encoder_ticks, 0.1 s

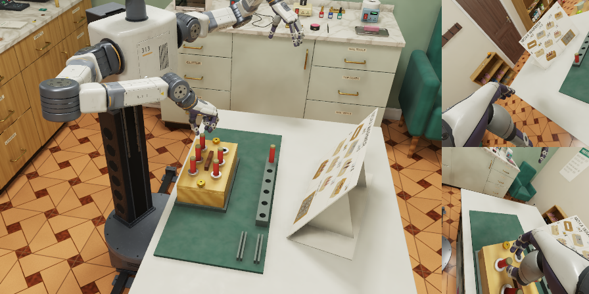R joints 106 52 -106 127 95 -45 1, 417 -80 1033, 0 0 -100, 30 95 0, 27, tips 14 26 124, 24 67 125, 6 69 125, -10 42 58, -22 41 53. L joints -2 82 43 122 87 -96 26, 403 424 1193, 0 0 -100, -100 0 0, 96, tips 15 12 123, 21 -106 124, 4 -106 125, -13 -107 122, -28 -104 102. Torso joints 716. Base. Camera 1189 -981 1810, -50 64 -58, 78 62 2
3251,2640,844,3490,3134,1542,2054,27,14,26,124,24,67,125,6,69,125,-10,42,58,-22,41,53,2027,2987,2533,3431,3036,955,2349,96,15,12,123,21,-106,124,4,-106,125,-13,-107,122,-28,-104,102,716,0,0,2048

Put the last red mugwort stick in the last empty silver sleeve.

3248,2588,864,3432,3161,1531,2045,30,15,25,124,24,69,125,7,69,125,-10,42,62,-22,40,57,2026,2988,2530,3428,3036,958,2347,96,15,12,123,21,-106,124,4,-106,125,-13,-107,122,-28,-104,102,716,0,0,2048
